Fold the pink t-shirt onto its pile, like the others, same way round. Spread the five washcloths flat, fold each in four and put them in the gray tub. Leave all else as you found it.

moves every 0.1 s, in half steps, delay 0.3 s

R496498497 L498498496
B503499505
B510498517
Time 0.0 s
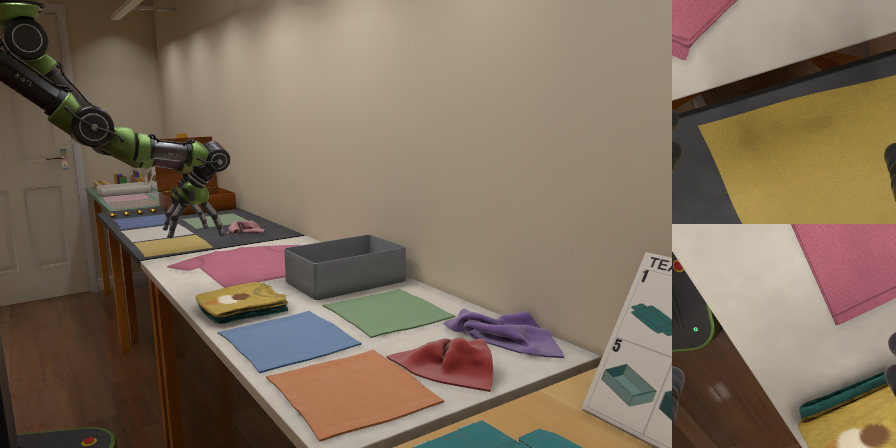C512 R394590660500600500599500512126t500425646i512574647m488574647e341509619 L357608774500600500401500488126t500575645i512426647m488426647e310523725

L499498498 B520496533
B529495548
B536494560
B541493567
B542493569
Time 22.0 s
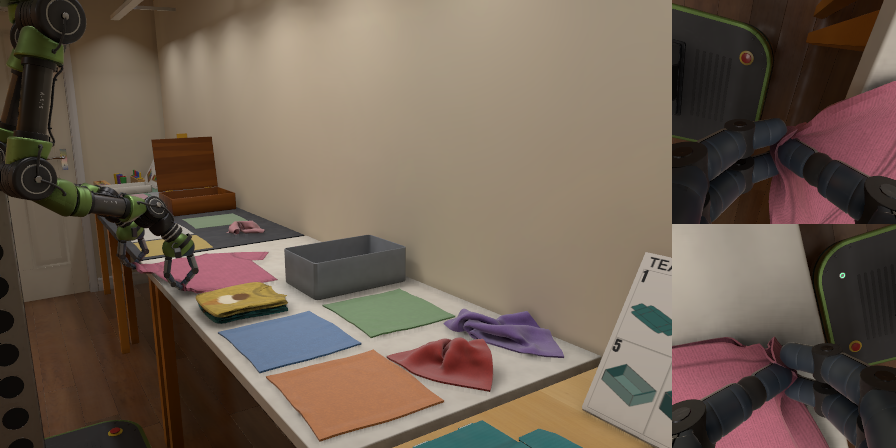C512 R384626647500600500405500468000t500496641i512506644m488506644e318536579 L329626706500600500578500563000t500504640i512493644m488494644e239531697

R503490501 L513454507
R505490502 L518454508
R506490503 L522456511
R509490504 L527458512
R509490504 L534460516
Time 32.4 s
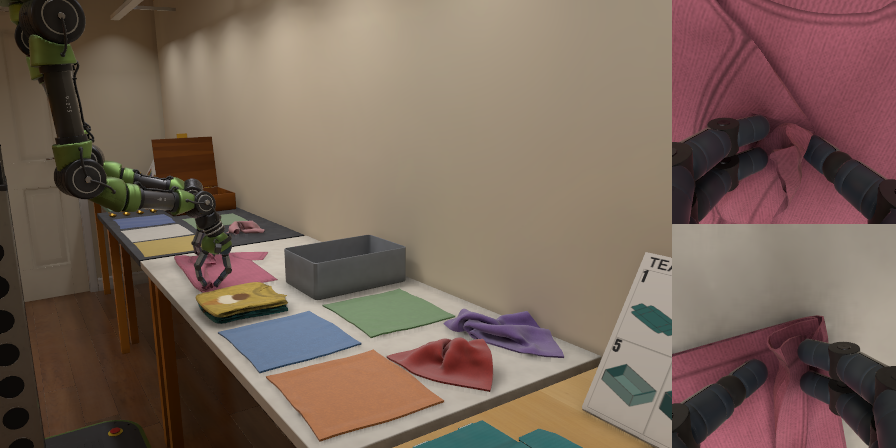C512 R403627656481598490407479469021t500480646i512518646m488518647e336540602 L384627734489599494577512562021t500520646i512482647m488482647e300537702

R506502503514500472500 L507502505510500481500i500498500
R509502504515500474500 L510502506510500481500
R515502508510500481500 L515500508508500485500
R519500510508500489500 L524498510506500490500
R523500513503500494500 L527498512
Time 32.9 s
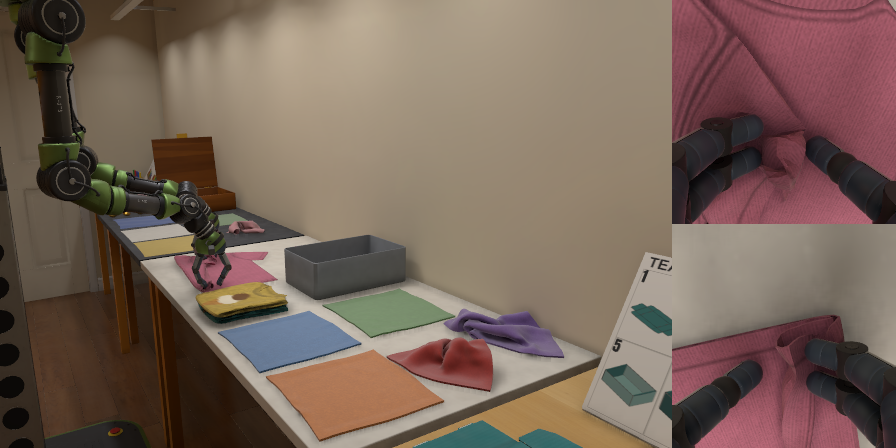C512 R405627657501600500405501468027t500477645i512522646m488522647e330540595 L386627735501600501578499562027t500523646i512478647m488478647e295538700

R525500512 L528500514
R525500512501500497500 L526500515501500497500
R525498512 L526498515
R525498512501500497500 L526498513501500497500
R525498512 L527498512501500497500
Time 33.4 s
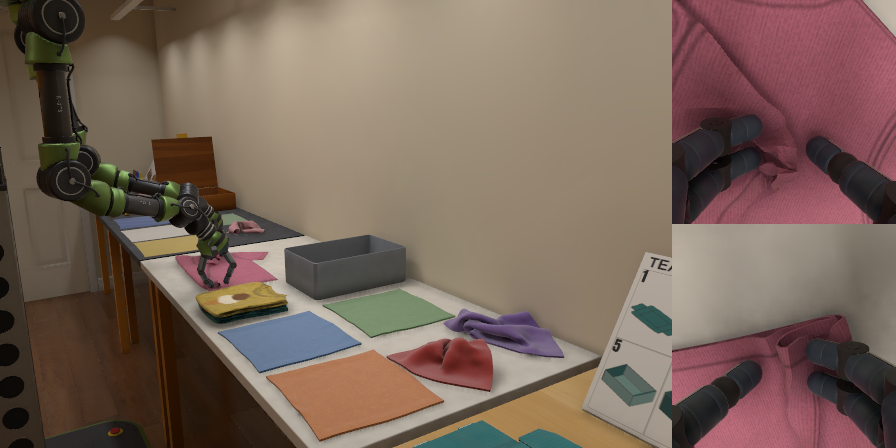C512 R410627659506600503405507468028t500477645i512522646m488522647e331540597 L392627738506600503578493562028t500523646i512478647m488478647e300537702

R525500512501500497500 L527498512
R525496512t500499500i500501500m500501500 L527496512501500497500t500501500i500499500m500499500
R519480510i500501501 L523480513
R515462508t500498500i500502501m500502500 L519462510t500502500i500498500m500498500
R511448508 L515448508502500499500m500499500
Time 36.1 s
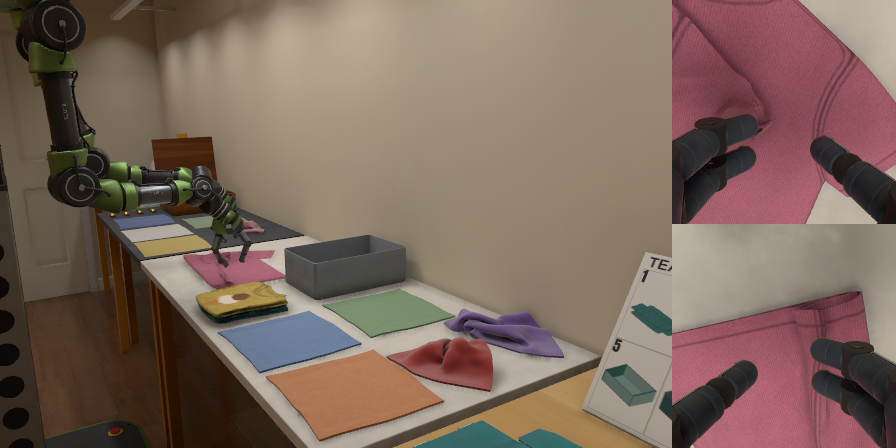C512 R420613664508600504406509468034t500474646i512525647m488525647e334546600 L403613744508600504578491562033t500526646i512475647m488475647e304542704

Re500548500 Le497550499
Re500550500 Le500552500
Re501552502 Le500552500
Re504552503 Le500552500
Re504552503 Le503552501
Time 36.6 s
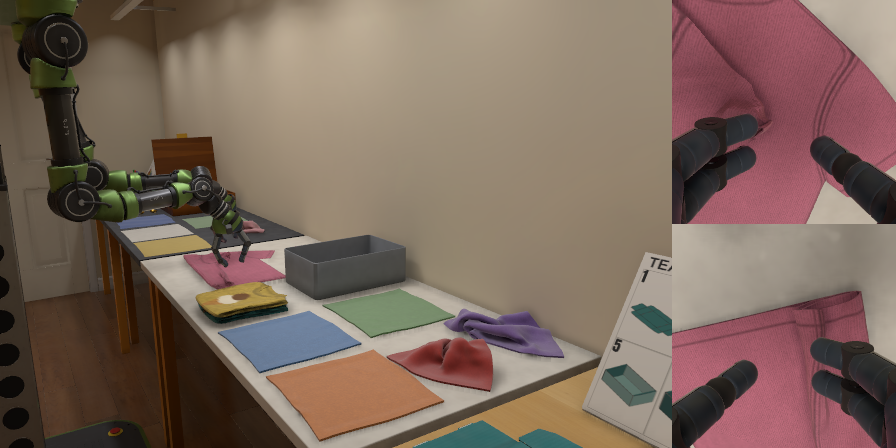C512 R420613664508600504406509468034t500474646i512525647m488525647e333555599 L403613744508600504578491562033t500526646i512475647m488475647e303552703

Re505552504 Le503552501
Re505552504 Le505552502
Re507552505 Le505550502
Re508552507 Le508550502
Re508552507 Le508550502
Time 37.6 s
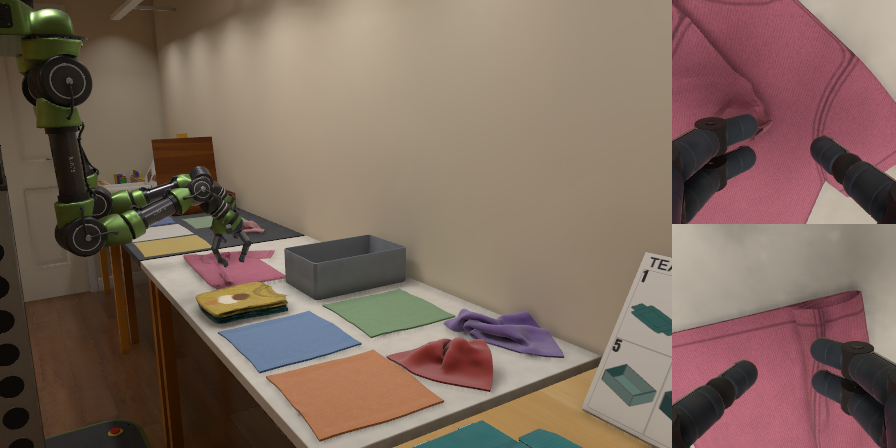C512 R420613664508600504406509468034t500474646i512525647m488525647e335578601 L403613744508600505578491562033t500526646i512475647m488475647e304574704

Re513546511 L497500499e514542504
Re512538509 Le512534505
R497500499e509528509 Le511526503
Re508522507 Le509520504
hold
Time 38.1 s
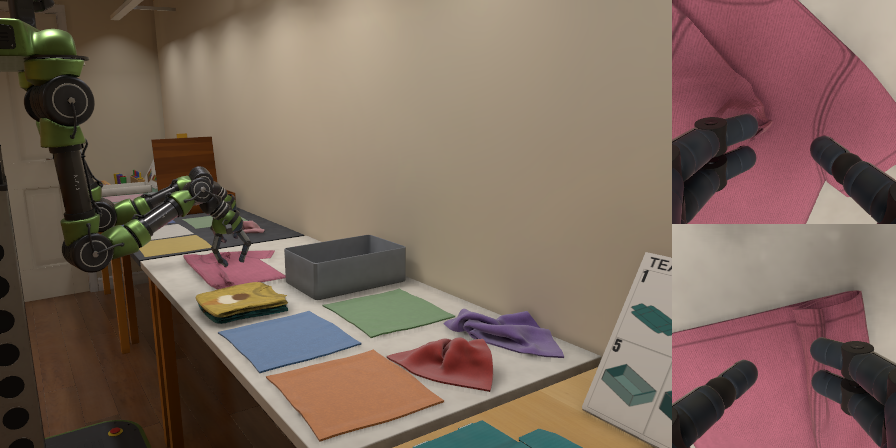C512 R420613664508600504406509468034t500474646i512525647m488525647e337588603 L403613744508600504578491562033t500526646i512475647m488475647e306584704

R499500498e506514506 L500502500e505512502
hold
hold
L497498499
hold
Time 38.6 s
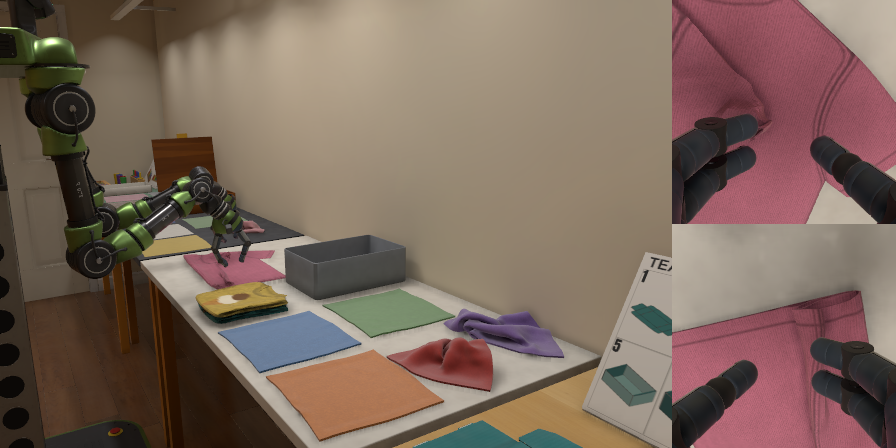C512 R420613664508600504406509468034t500474646i512525647m488525647e339592604 L403613744508600505578491562033t500526646i512475647m488475647e308587705

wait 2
R526502518496504502500 L526500513499500503500
R552502538493510504500 L555502529497500504500
R574502553491514505500 L578502542497500506500
R582502558489514506500 L584504545497500506500
R581502556489514504500 L581502545497500506500
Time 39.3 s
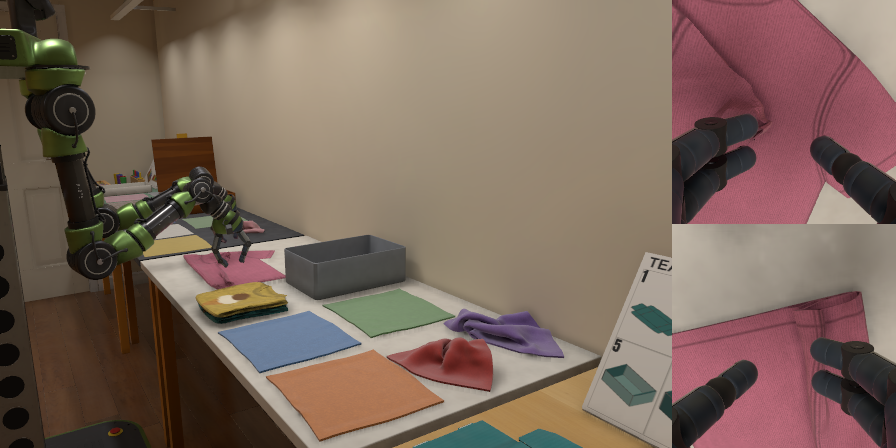C512 R422613666507600503405508469034t500474646i512525647m488525647e343592607 L405613745507600504578492562033t500526646i512475647m488475647e312586706

R578500555490514503500 L579500544497500506500
R577500554490516503500 L579498544496500505500
R574502553490514503500 L578500542497500504500
R564512542495510503500 L565510535
R548524533 L551522527
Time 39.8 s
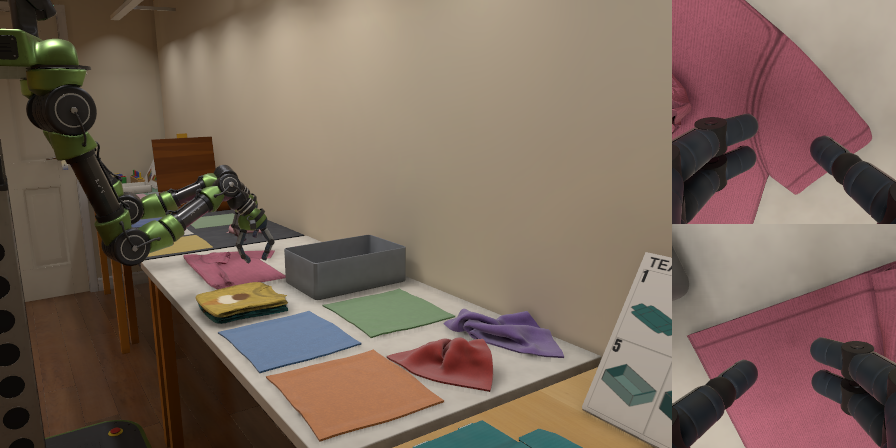C512 R439614678503600495402502479034t500474646i512525647m488525647e361585624 L423614755502600501578498562033t500526646i512475647m488475647e331575715

R537532523 L539530522500500500500
R529530520 L533530519
R521520514 L522520511
L510510506
hold
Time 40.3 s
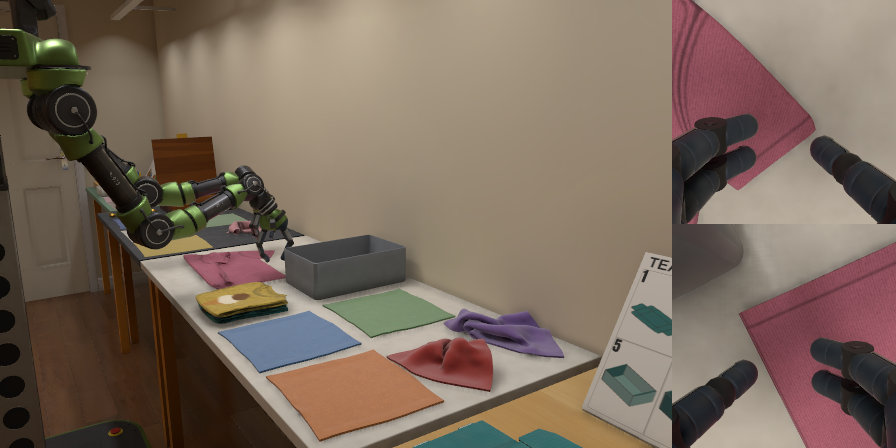C512 R451618686500600491401499485034t500474646i512525647m488525647e370579632 L436618762499600500578501562033t500526646i512475647m488475647e342564720

hold
hold
hold
hold
R498514496 L500514496
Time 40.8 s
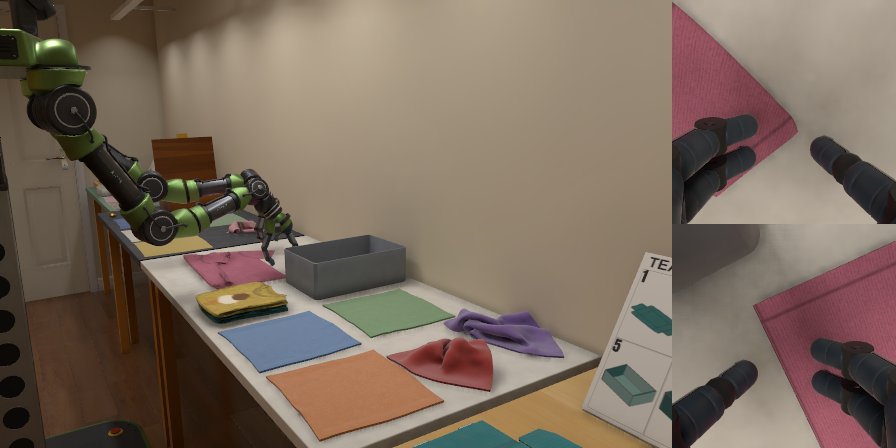C512 R453620687501600491401500485034t500474646i512525647m488525647e371578633 L438620763500600500578500562033t500526646i512475647m488475647e344562721

R497528495 L499528494
R496538493 L500538491
R496538493 L500536491
R497530495 L498528492
R498518496 L498518496
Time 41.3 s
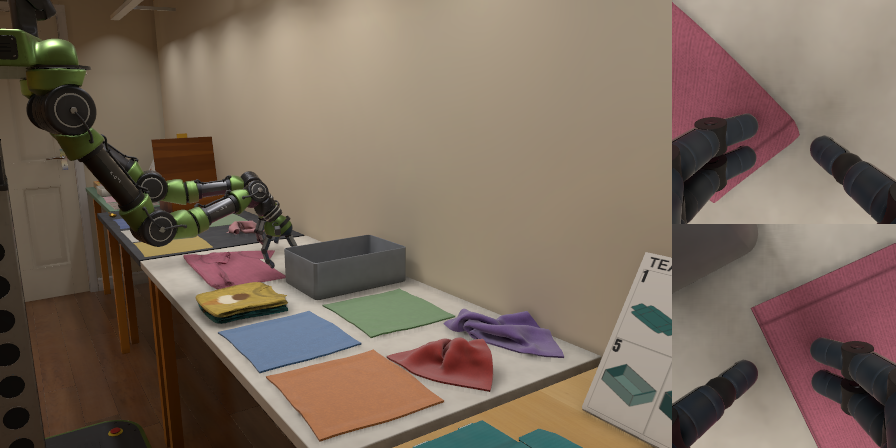C512 R453624687501600491401500485034t500474646i512525647m488525647e371579632 L438624762500600500578500562033t500526646i512475647m488475647e344562720

R499510498 L497510499
R497508499 L497508499
R497508499 L497506499
R497508499 L497506499
L497506499
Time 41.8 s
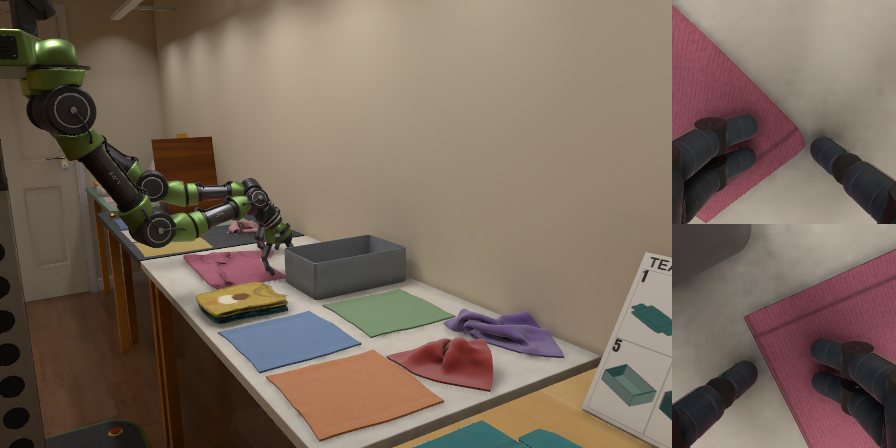C512 R453629686501600491401500485034t500474646i512525647m488525646e370579631 L439629762500600500578500562033t500526646i512475647m488475647e344562720

hold
hold
R497506499t500502499i500498499 L496506497t500497499i500501500m500501500
R495506498t500509497i500493498m500495499 L494506497t500491498i500506499m500506499
R492506498t500504500i500496500m500496501 L493506495t500498499i500501500m500501500
R492506498t500503501i500496501m500497501 L493506495t500490497i500508498m500508498
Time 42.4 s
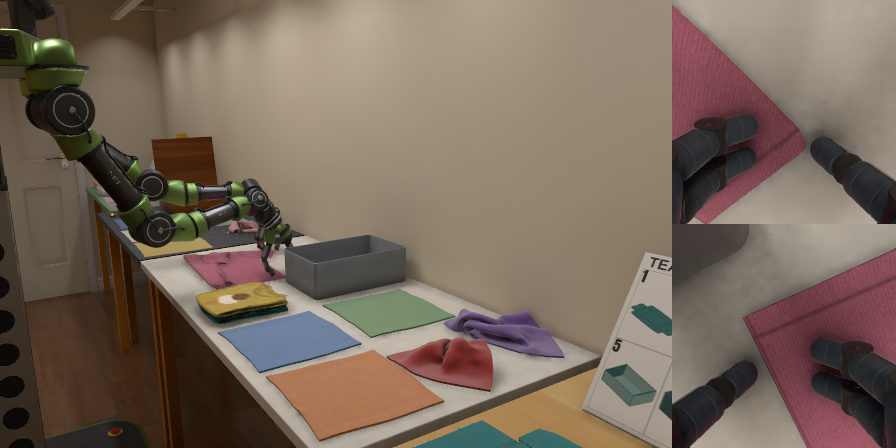C512 R453629686501600492401499485033t500475645i512525647m488525646e370579632 L438629762500600500578500562033t500525646i512475646m488475646e345561720

R492504498i500498501m500498502 L493504495t500499501i500501501m500501501
R492506498t500503500i500496500m500498501 L493504495t500498501i500502501m500502501
R492506498t500503500m500497501 L493504495i500501502m500501502
R492506498t500505500i500496500m500497501 L493504495t500497501i500502501m500502501
R492506498 L493504495i500503501m500503501
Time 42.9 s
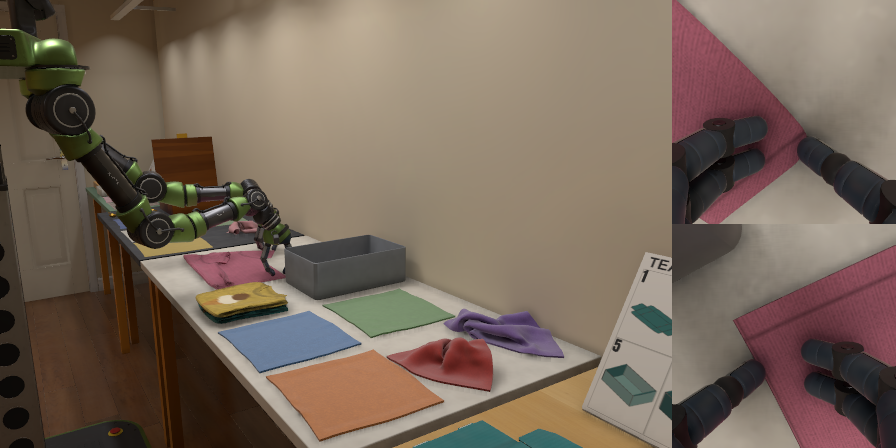C512 R452629686501600492401500485022t500480645i512518646m488519646e369580631 L438629761500600500578500562019t500518645i512481645m488481645e343563720

R492506498t500504500i500496500m500498501 L493504495t500493497i500504499m500504499
R492506498m500498501 L493504495t500481491i500514495m500514495
R492506498t500504500i500496500m500498501 L491504496t500471483i500522490m500522490
R492506498m500498501 L493502495t500475485i500520490m500520490
R492506498m500498501 L493500495t500482489i500515493m500517492
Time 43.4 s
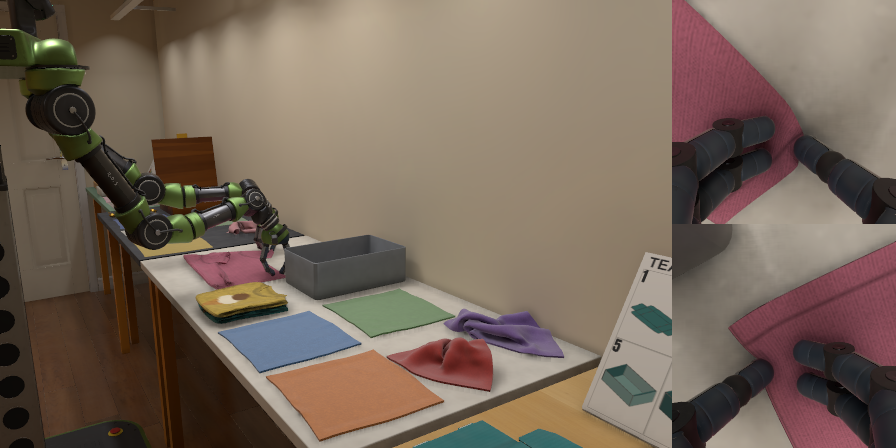C512 R451629686501600492401500485011t500486645i512513646m488514645e368580630 L436629760500600500578500562004t500510643i512489644m488488644e342564719

Rm500498501 Lm500517492
Rt500507497i500495498m500498499
Rt500518491i500487494m500490496 Lt500484491m500517492
Rt500526485i500480490m500484492
Rt500524484i500480489m500482491 Lt500483490i500513494m500518492
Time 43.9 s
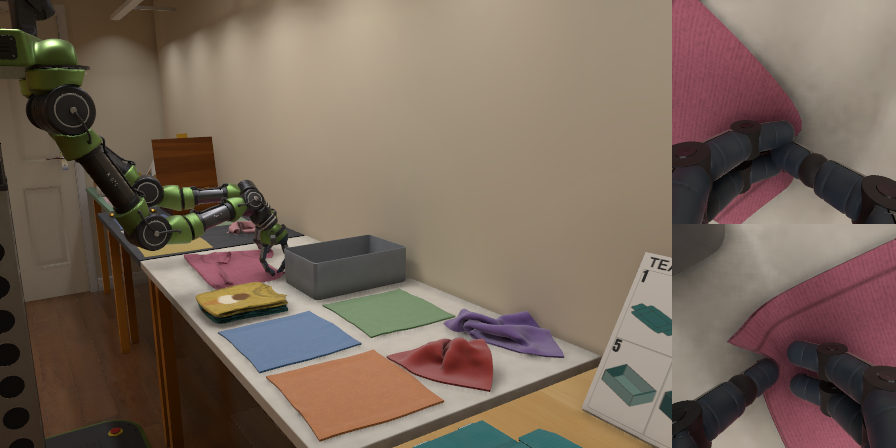C512 R450629686501600492401500485003t500489645i512510646m488510645e367581630 L435630759500600500578500562000t500501638i512498642m488493643e341566718

hold
Rt500518489i500482491m500485493 Li500514493m500519491
R497500499t500517489 Lt500482489
hold
Rt500518488i500482490
Rm500485492 Lm500519491
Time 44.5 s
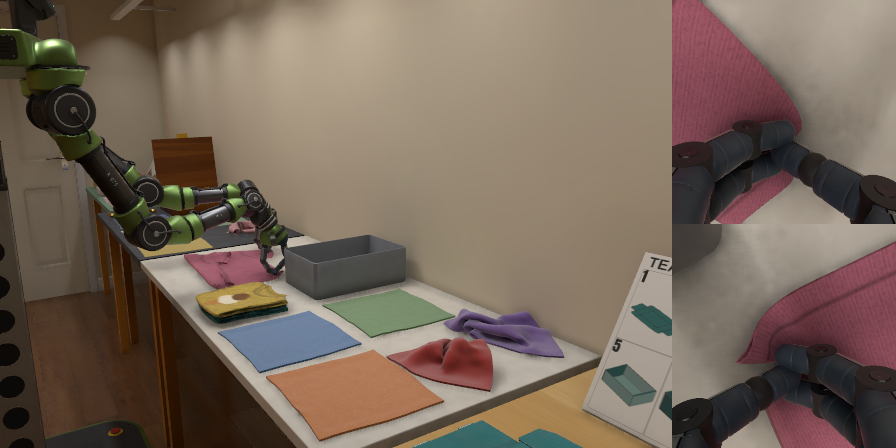C512 R449630686501600492401500485000t500501639i512503643m488503642e367581630 L436630759500600500578500562000t500501639i512498642m488493644e341566718

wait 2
R496494497 L496492497i500514492
R496488497 L495484498
R494484497 L494476497
R494482497 L494474497m500520490
R494480497 L493474495
R494480497 L494474497i500515492
R496480497 L492474498t500482488
R496482497 L495474498
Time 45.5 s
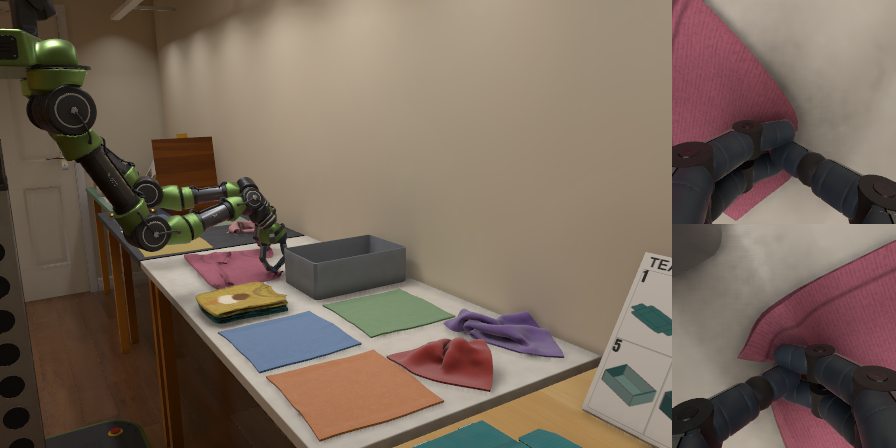C512 R449627685501600492401500485000t500501639i512502643m488503642e367581629 L435626759500600500578500562000t500501639i512498642m488494644e340567718

L495482498
hold
hold
hold
hold
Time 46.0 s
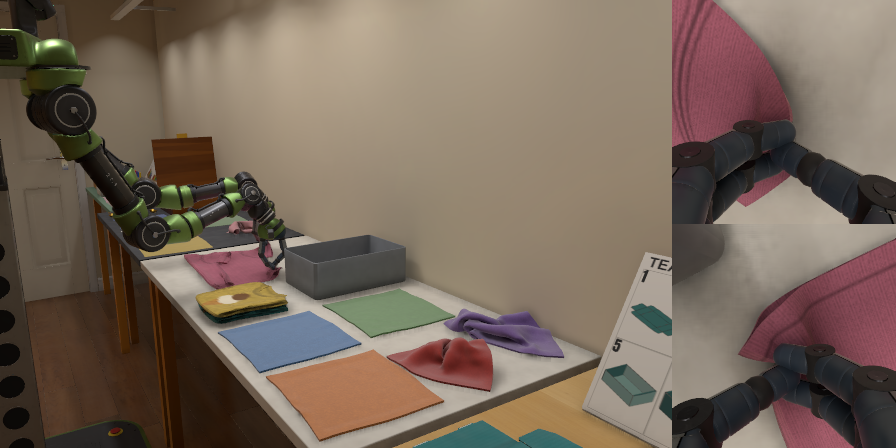C512 R448624685501600491401500485000t500501639i512502643m488503642e367581629 L434622759500600500578500562000t500500639i512498642m488494644e339568717

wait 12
Lt500482489
hold
hold
Lm500520489
Li500515492
hold
hold
Lt500482488
hold
R497496499 L496490497
R497494499 L495476498
R496490497499500498500 L491462496
R494490497501500497500 L487456493501500497500
R491490496502500495500 L481454490503500496500
R490490494505498493500 L474456487505500493500
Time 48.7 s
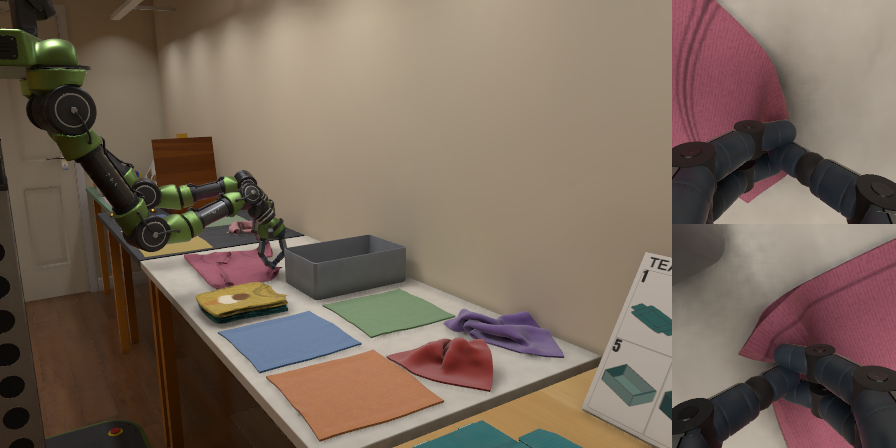C512 R448624685501600491401500485000t500501639i512502643m488503642e366581629 L434619758500600500578500562000t500499639i512499643m488494645e338568717

R489490492508498489500 L469456485506500490500
R486492492509498488500 L463462482506500490500
R484492491508498486500 L461464478506500490500
R483492489507498487500 L455466477504500491500
R482494487507496487500 L452470474506500490500
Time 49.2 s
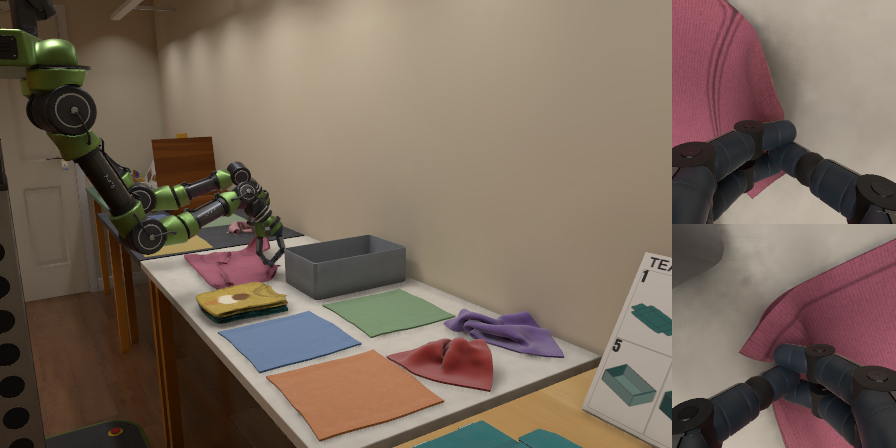C512 R447622684506600495401505484000t500501639i512502643m488503642e362584626 L429610756505600503578495562000t500499639i512499643m488494645e332574714

R480494488508496489500 L447474474506500490500
R478496489509498488500 L445478471506500490500
R478496489509498488500 L443482470504500491500
R477498487508498486500 L440486469504500491500
R479498486507498487500 L438490470506500490500
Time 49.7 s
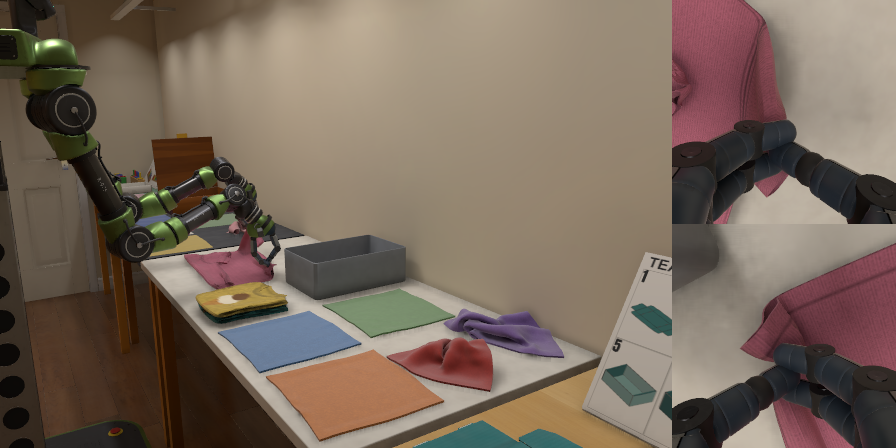C512 R443621682515599501403515482000t500501639i512502643m488503642e355588620 L420604751513599507577486562000t500499639i512499643m488494645e321582710

R477500487507498487500 L437494468506500490500
R477500487509498488500 L437500468506500490500
R476502486509496488500 L437506468506500490500
R476502486509496488500 L438510470506500490500
R477504487507498487500 L440512469506500490500
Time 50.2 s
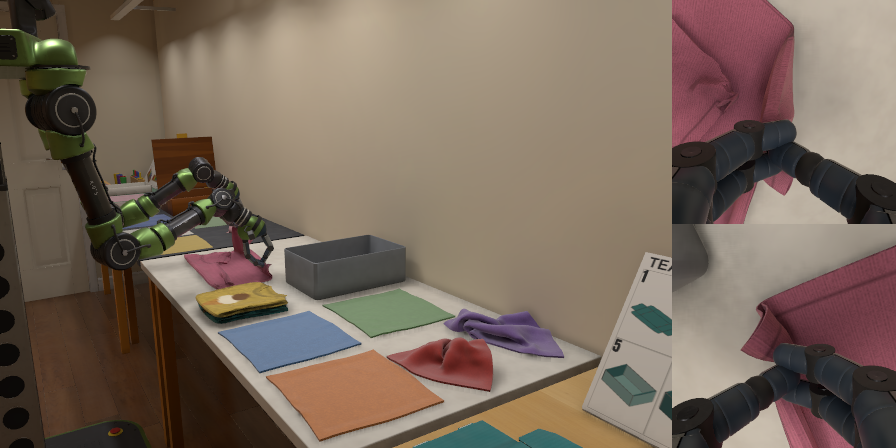C512 R439620680524597507405525482000t500501639i512502643m488503642e347590613 L407601745520597511576477561000t500499639i512499643m488494645e306588704

R480504488507498487500 L441518471505500488500
R480504488508498486500 L444522472506500490500
R480506488509498488500 L446526472506500490500
R480506488508498486500 L450528475506500490500
R484508491508496486500 L453532476505500488500
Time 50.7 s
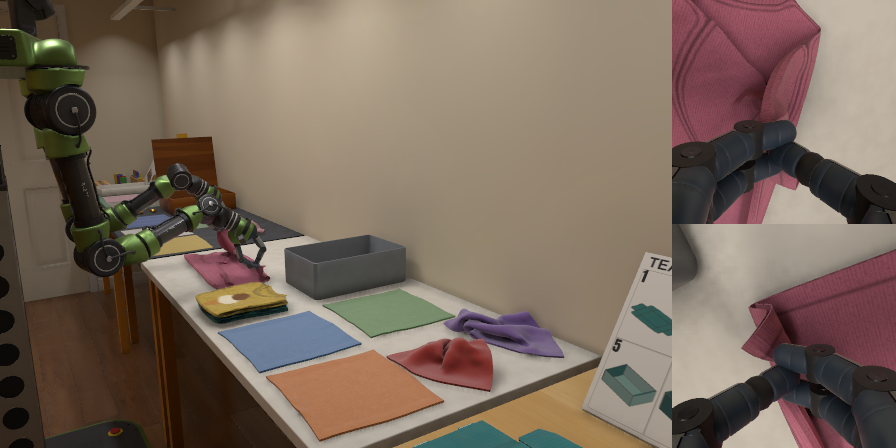C512 R435621677533593513408535482000t500501639i512502643m488503642e340592606 L394604738528595515574469560000t500499639i512499643m488494645e288592698

R486508492508496486500 L459536479505500488500
R486508492508498489500 L464540481506500490500
R487508493508498489500 L468542483506500490500
R490508494509498488500 L472544486506500490500
R493510495508498486500 L478544489506500490500
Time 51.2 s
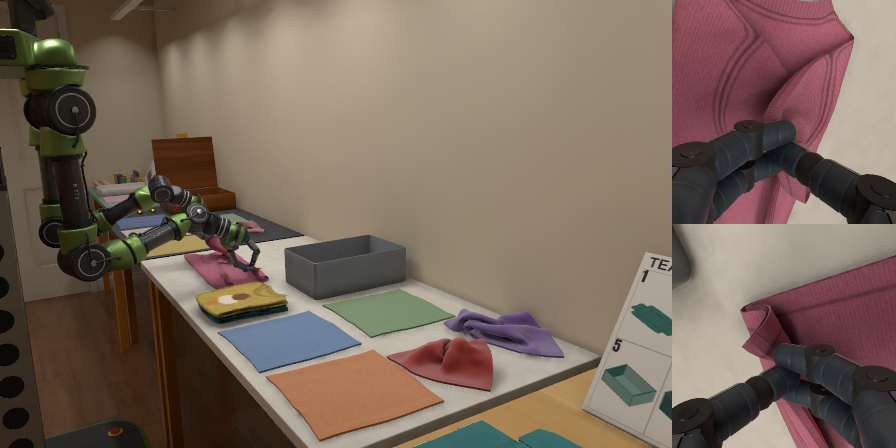C512 R432623676541589520412545483000t500501639i512502643m488503642e333592599 L385611733535592519571460559000t500499639i512499643m488494645e271592694

R493510495508498486500 L485546492506500490500
R494508497508498489500 L490538494506500490500
L494524497
hold
L499502498
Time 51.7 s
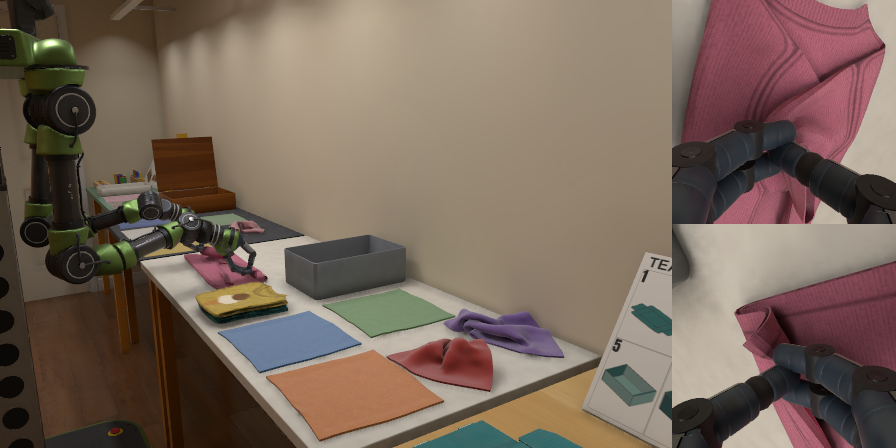C512 R430625675549583526417553485000t500501639i512502643m488503642e329592594 L380620731542588523567453557000t500499639i512499643m488494645e260590692

hold
hold
hold
R496500497501498497500 L494502497502500495500
R494500497502498495500 L488504495504500491500
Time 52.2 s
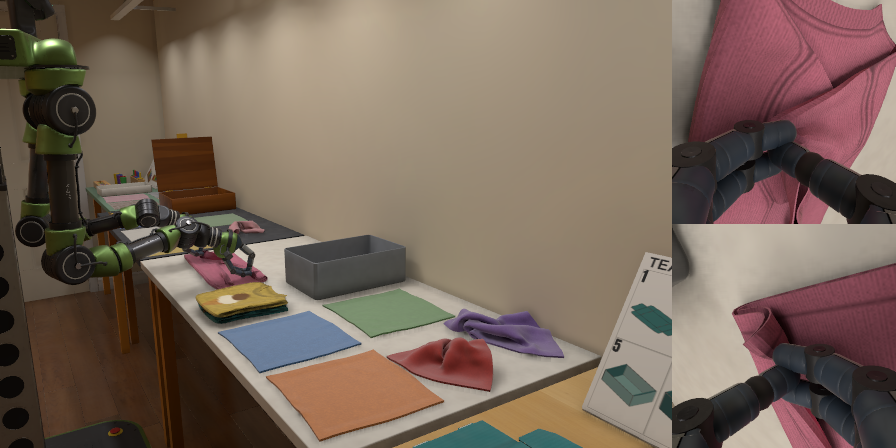C512 R430625675550582527418555485000t500501639i512502643m488503642e328592594 L380623731544587524566451556000t500499639i512499643m488494645e259590692

R490500494502500492500 L484506491507500487500
R488500495503500494500i500483491m500485493 L485506490507500487500t500482489
R493500495500500500500t500512494i500489495m500490496 L488504491503500494500t500489494i500510495m500515493
R496500497494500510500t500497502i500501500m500501501 L493500495499500503500t500503502i500498501m500503499
R499498498491500516500t500487505i500509503m500508503 L496498497496500509500t500513506i500490504m500495502
R498496501491500521500t500485505i500511503m500509503 L497498499494500510500t500516506i500489503m500492501
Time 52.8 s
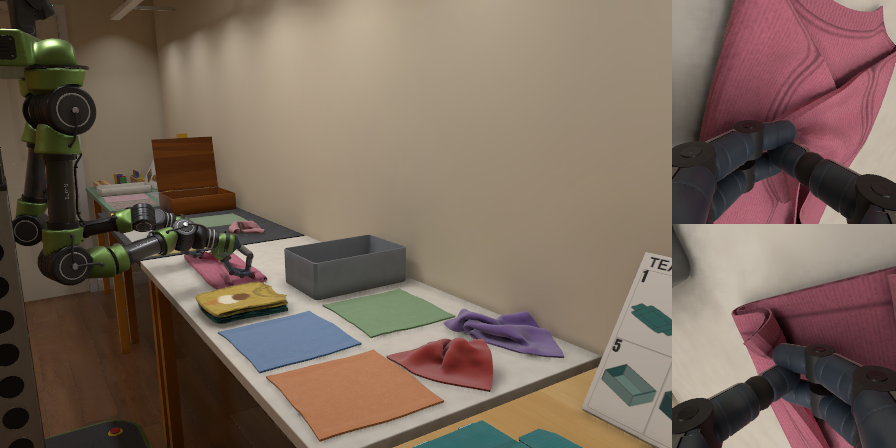C512 R428625674553580529420558486000t500501640i512502643m488503643e327592592 L378624730549583527563445555000t500499639i512499643m488494645e254589692

R497496499489500522500t500486504i500510502m500509503 L496498497494500510500t500518506i500490503m500491501
R496496497489500522500 L496498497494500510500t500509502i500494501m500495500
R496498497488500520500t500495500i500505500m500505500 L496498497494500510500t500505500i500495500m500496500
R497498499488500520500t500496500i500504500m500505500 L496498497494500510500i500495500m500497500
R497498499488500520500t500496500i500505500m500505500 L496498497494500510500t500502500i500495500m500496500
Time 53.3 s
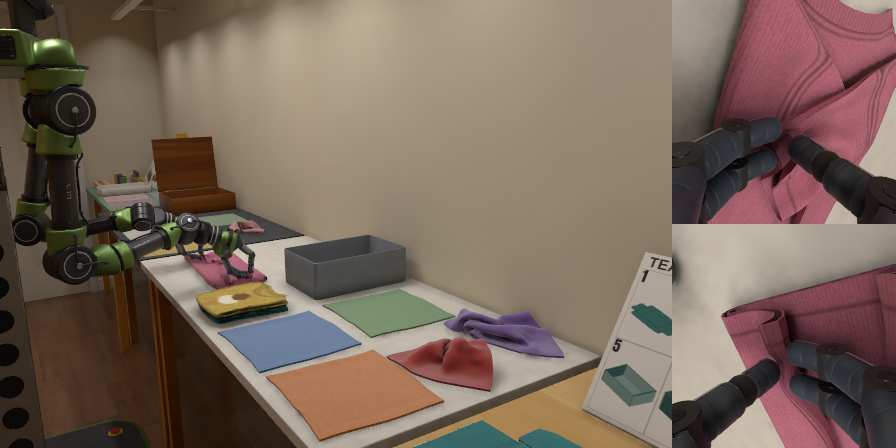C512 R428625674542588523413547482010t500486645i512513647m488512646e330592596 L377624729544586524566450556012t500516646i512487647m488486647e256589692

R496496497488500520500t500497500m500504500 L495496496494500510500t500502500
R490496494490500519500 L490496494495500512500t500502500
R482496492492500515500t500498500i500502500m500502500 L483496489493500513500t500502500i500498500m500498500
R477496487494500515500t500499500i500501500 L479496486493500513500i500499500m500499500
R474494487493500513500t500499500i500501500 L476496486493500513500t500501500i500499500m500499500
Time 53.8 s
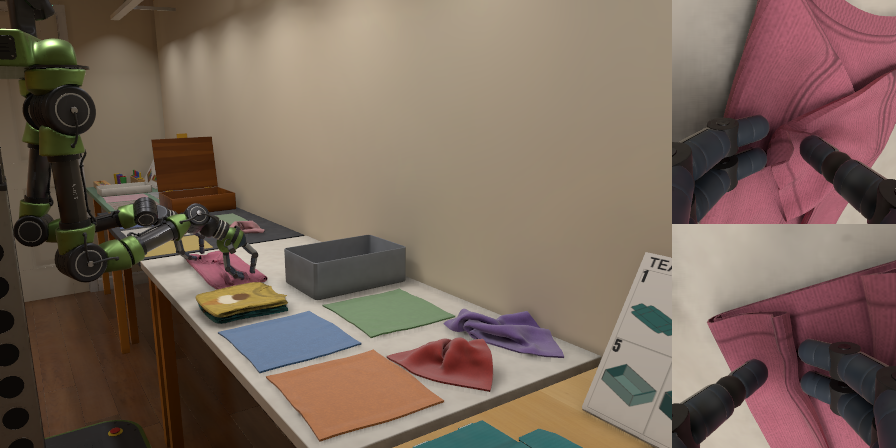C512 R427625673529595515408532479021t500480645i512519647m488519646e335592601 L376624729538590521569458558021t500520646i512481647m488481646e259590692

R476494486493500513500 L476496486493500513500
R477494487493500513500t500499500i500501500m500501500 L476496486493500513500t500501500i500499500m500499500
R477496487493500513500 L476498486493500513500
R477492487493500513500t500498500i500502500m500503500 L476494486493500513500t500502500i500498500m500498500
R481476490494500510500t500498500i500502500m500502500 L480478488493500513500i500498500m500498500
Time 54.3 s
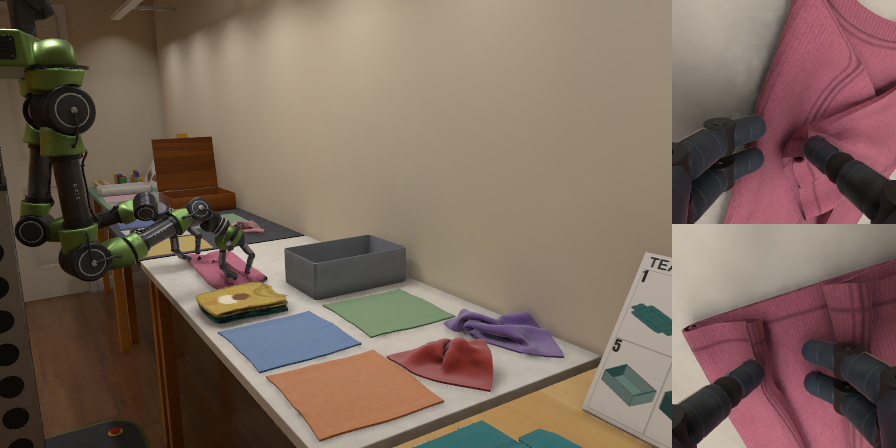C512 R422625671519598510405521478024t500479645i512520647m488520646e336592601 L372623726529594516573467560024t500521646i512480647m488480647e259590692

R485456492495500507500t500497500i500503500m500503500 L483460489494500510500t500503500i500497500m500497500
R487442493497500506500 L486446492494500510500
R487438493497500506500t500496500i500504500m500504500 L486442492496500509500t500503500i500496500m500496500
R489436492497500506500i500503500m500503500 L487442493496500509500t500503500
R490440494t500498500 L489444492495500507500
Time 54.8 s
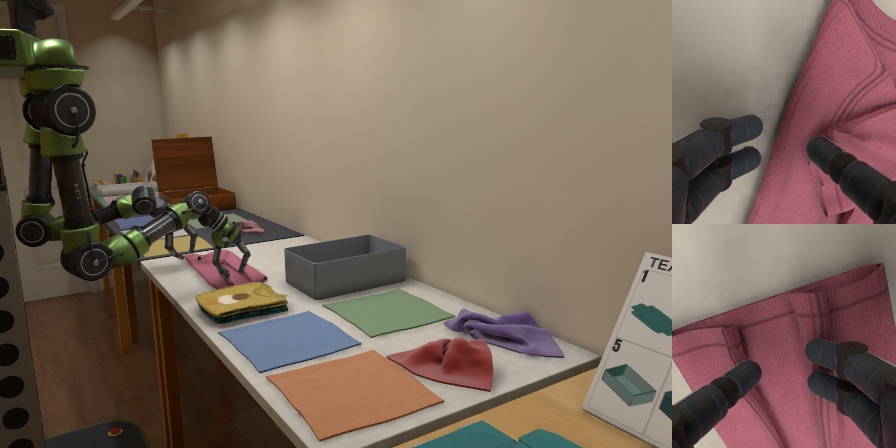C512 R418620668512599506404513477030t500476645i512523647m488523647e337592603 L367619723521597512575477561029t500524646i512477647m488477647e261590693

R493458495497500504500 L490460494
R495478498
hold
hold
hold
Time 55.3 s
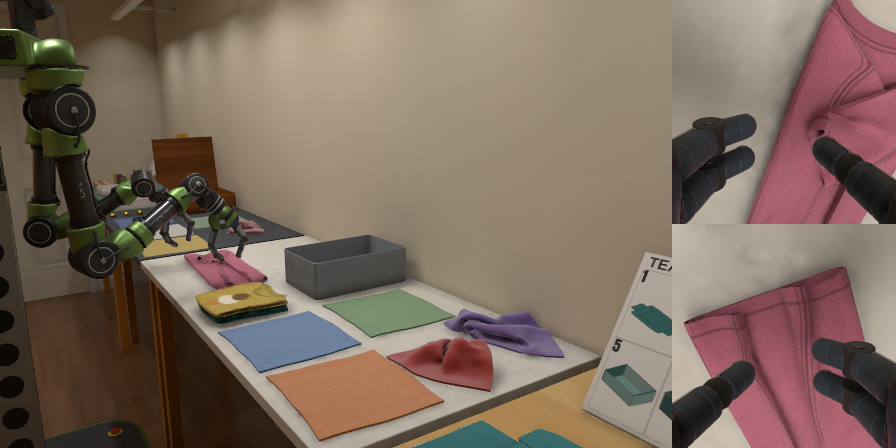C512 R416609667508600504403509477036t500473645i512526647m488526647e340592606 L365608722516598508576482562036t500527646i512474647m488474647e265591693

Lt500499500
R499498498 Lt500489501i500503502m500503502
Lt500470501i500505506m500505506
Lt500451494i500512507m500512507
Lt500446485i500517505m500517505
Lt500460484i500512503m500512503
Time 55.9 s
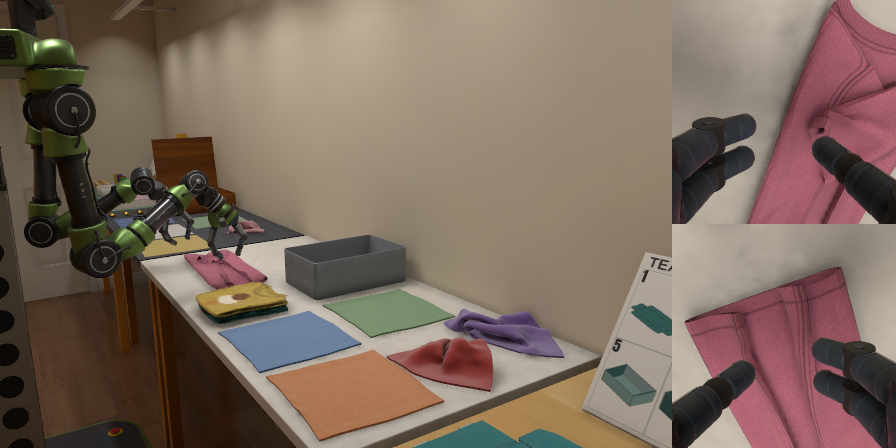C512 R416608667508600504403508477036t500473645i512526647m488526647e340592606 L365608722515598508576483562030t500522647i512474648m488474648e265591693

Lt500477487
Li500511499
Lt500488491i500515496m500514496
Lt500498495i500518484m500518485
Lt500513500i500515466m500516466
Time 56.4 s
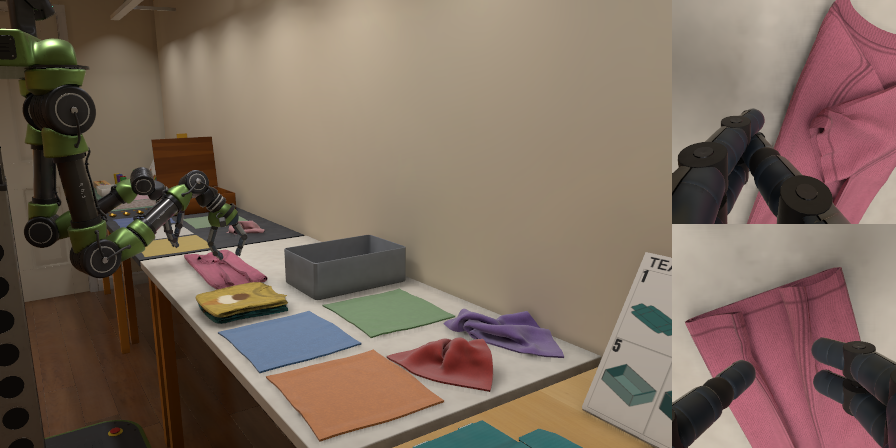C512 R416608667508600504403508477036t500473645i512526647m488526647e340592606 L365608722516598508576483562000t500479644i512477657m488477657e265591693

Lt500518501i500508457m500508457
Li500503463m500504463
Lt500516505i500498478m500498478
Lt500518510i500500488m500500488
Li500501491m500500491
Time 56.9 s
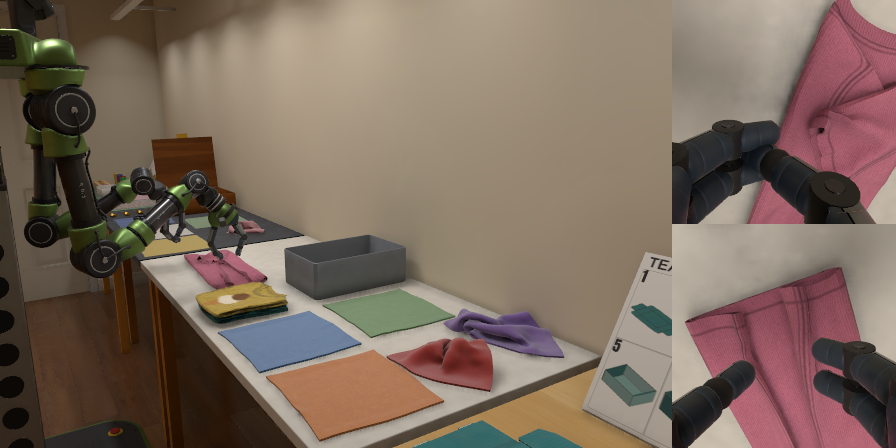C512 R416608667508600504403508477036t500473645i512526647m488526647e340592606 L365608722515598508576483562000t500479634i512489628m488489627e265591693

R498500501500502500500t500498500i500502500m500502500 L501500502i500501493
R497504504500514500500 L505504513497498499500t500521515i500500493
R498510508501528502500t500496500i500504500m500504500 L512510526493496499500t500522516m500500493
R500512512501538502500i500504500 L516514534491494500500
R500514513500542504500t500496500i500504500m500504500 L518514538488492500500t500523516i500500493
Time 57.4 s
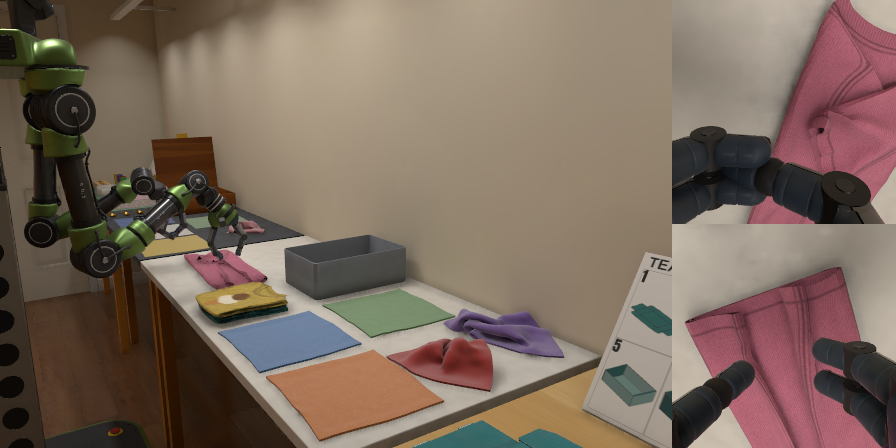C512 R416608667508600504403508479039t500472646i512527647m488527647e341592606 L365608723516598508576483562000t500475626i512485620m488485619e266591693

R500514513500542504500t500496500i500504500m500504500 L519514540490492499500i500499493m500499494
R498514513500542504500t500496500m500504500 L517514539490492499500t500524517
R498514513499542503500t500496500i500504500m500504500 L518514538490492499500t500522517m500498494
R498514513499542503500t500496500i500504500m500504500 L518514538490492499500i500498494
R498516513499544503500t500496500i500505500m500505500 L518516538490492499500t500523518
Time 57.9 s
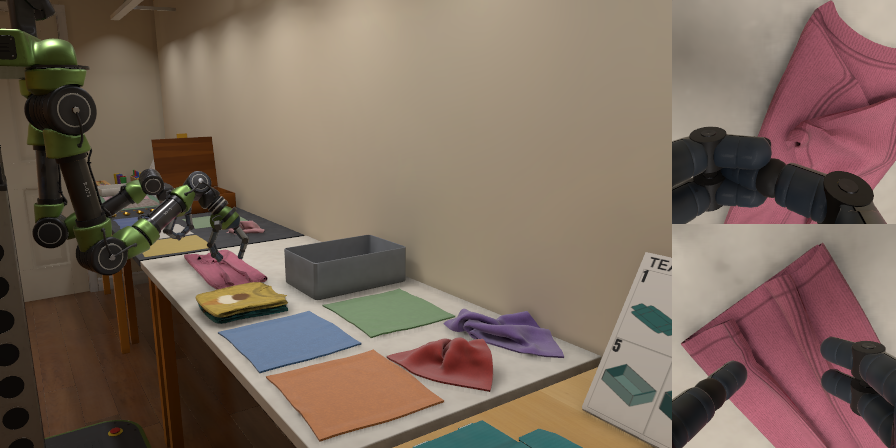C512 R416612670506600502400505508049t500466645i512532647m488533647e344591611 L369612731516599501573488567000t500475624i512485618m488485618e272592693

R498514513501544502500 L517516539490492499500
R498514513501542502500t500495500i500505500m500505500 L518514538489492497500
R498514513500542504500 L518514538490494499500t500524518
R500514512500542504500t500495500i500505500m500505500 L518514538490494499500m500498494
R500514512500542504500 L517516539490492499500
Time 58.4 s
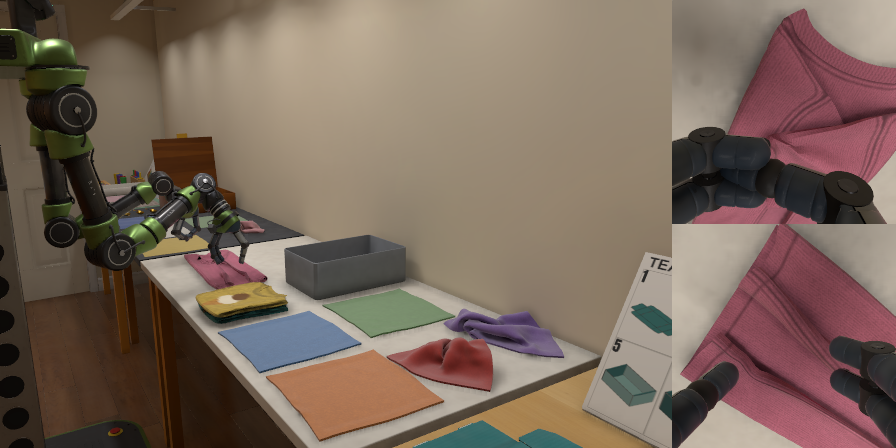C512 R416615673504600501408504539060t500461645i512538647m488538647e347590616 L373615739517598494569493572000t500475624i512485618m488485618e279592695

R500514512499542503500t500495500i500505500m500505500 L518514538490492499500t500525519
R498514513499542503500 L517516536490492499500
R498516513500542504500t500495500i500505500m500505500 L518514538490492499500t500526519
R500514512502540504500 L515514535490492499500
R499510507501528502500 L512508526
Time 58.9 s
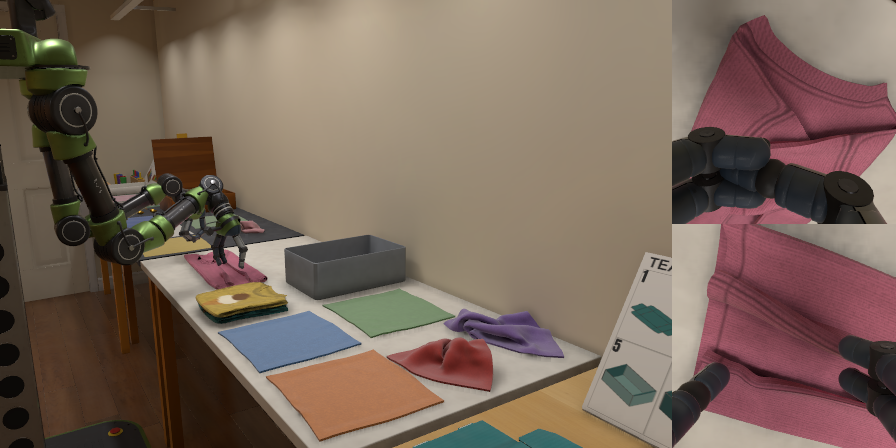C512 R416618676501600500425501566073t500454646i512544647m488544647e351588622 L378619747518597487565498576000t500475624i512485618m488485618e286592699

R499504503 Li500498494
L502500504499500498500
hold
hold
hold
